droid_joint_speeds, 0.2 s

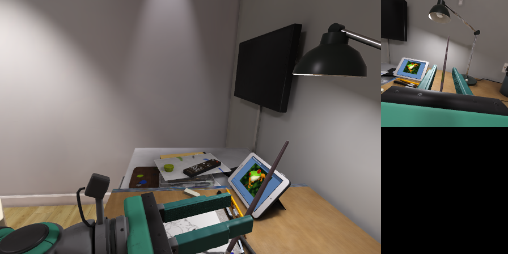R joints 2 38 -49 66 -63 24 -88, 767 511 149, 41 91 4, 91 -41 0, 50. Camera 907 259 366, -67 69 -27, 70 71 5

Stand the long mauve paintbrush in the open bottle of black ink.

[0.57, -0.12, -0.44, 0.55, -0.37, -0.04, 0.51, 0.61]
